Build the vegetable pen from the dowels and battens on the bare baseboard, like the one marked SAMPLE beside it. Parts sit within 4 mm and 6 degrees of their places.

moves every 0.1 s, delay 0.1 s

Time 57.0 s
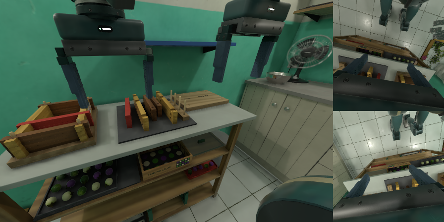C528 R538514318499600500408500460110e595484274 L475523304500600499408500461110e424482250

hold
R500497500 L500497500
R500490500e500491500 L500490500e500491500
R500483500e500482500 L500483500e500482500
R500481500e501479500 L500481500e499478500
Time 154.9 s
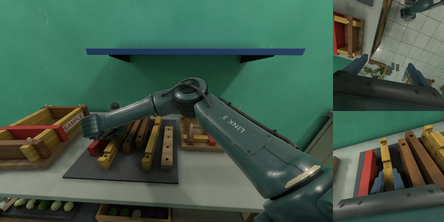C528 R444586366503562579600500497024e514527321 L365523271501600500506500400110e378502205

R500484500
R500470499e505482497
R501458499e506475495
R506450500499499500500
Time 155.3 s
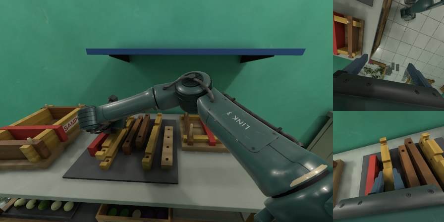C528 R444574365502562579600500497024e516520320 L365523271501600500506500400110e378502205

R515450502499498500500
R528460505500496500500
R540474507500495500500
R551488510500494500500
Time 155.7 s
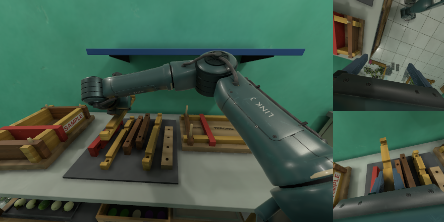C528 R456556367498562578600500502024e532511322 L365523271501600500506500400110e378502205

R558498511500492500500
R561503511500492500500e572501501
R561503510500492500500e572505495
R561503510499492499500e571511490
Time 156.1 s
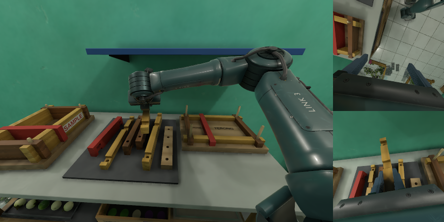C528 R482556372488562578599501515024e563511323 L365523271501600500506500400110e378502205

R561503510499492499500e570516484
R561503511500492500500e567520477
R561503510500492500500
R561503510499492500500
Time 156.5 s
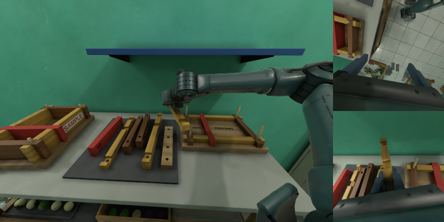C528 R509557377478562575596500528024e593520313 L365523271501600500506500400110e378502205

R561503510499492500500
R561503510500492500500
R560502510500492500500
R554502509500493500500
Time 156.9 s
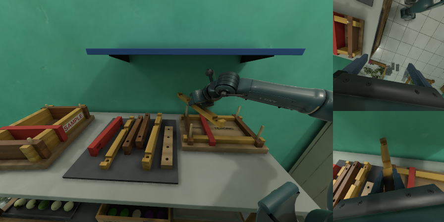C528 R536558381469562572592501539024e613535298 L365523271501600500506500400110e378502205

R545502508500494500500
R532502505500496499500
R519501503500497499500
R508500502
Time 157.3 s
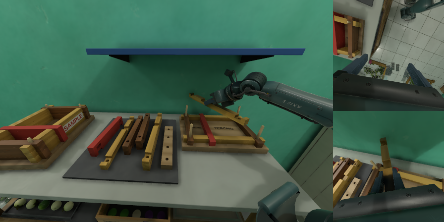C528 R551559384464562569589500546024e618542290 L365523271501600500506500400110e378502205

hold
R500500500
hold
hold
R500500500500496500500
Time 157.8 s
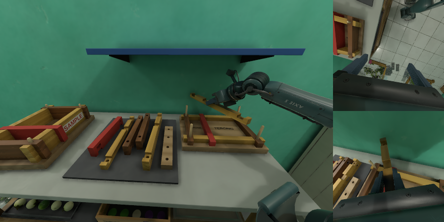C528 R551559384464563569589500546024e618542290 L365523271501600500506500400110e378502205

R500501501500491500500
R501502502500484500500
R500502503500477500500
R500502503500471501500
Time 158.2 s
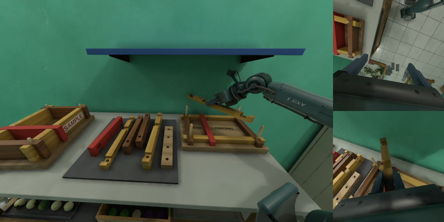C528 R551560385449563559576500565024e618542290 L365523271501600500506500400110e378502205

R501502503500467500500
R502502502501466500500e486484521
R502501501501467501500
R503500501502470501500
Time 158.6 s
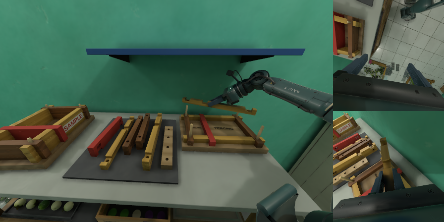C528 R553562386426563524531501595024e612536299 L365523271501600500506500400110e378502205

R503502501501473500500
R502501502501481500500
R501500501501489500500
R501500500500495500500
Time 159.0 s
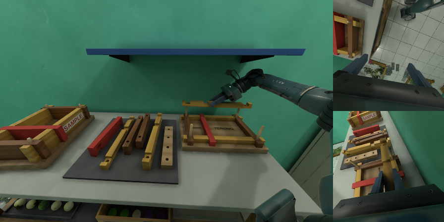C528 R553562386422562506507500600024e603533308 L365523271501600500506500400110e378502205

hold
R500500500500500500500
hold
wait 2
R501500506
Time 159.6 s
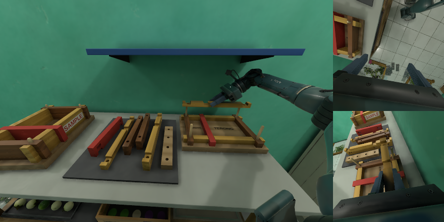C528 R553562386422562504505500600024e603533309 L365523271501600500506500400110e378502205

R501501513
R500502515500499500500
R499501514
R499502508500500499500
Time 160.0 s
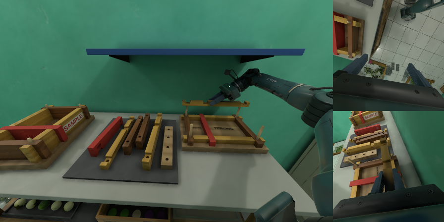C528 R554563391422562503505500600024e596533315 L365523271501600500506500400110e378502205

R499503503500500498500
R500504500500500498500
R500505500500500498500
R501504500
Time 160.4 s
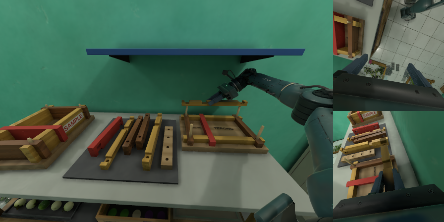C528 R553564393423564503505500600024e595533316 L365523271501600500506500400110e378502205

R502502500
R502503500501500502500
R501504500501500503500
R500503500500500502500
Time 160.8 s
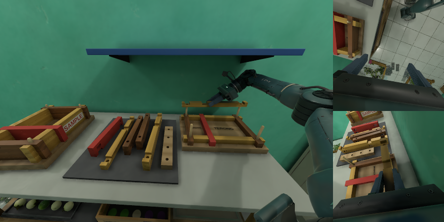C528 R554566393422563504504499600024e596534315 L365523271501600500506500400110e378502205

R500501500
hold
hold
R500506499
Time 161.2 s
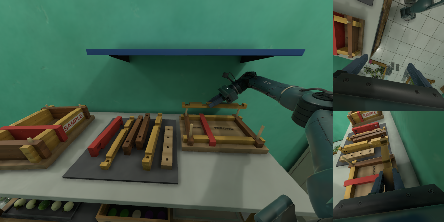C528 R554567393422562504504500600024e595534315 L365523271501600500506500400110e378502205

R500515499500501500500e503502499
R500526500e503507499
R500531501e501511501
R500527500e500508502
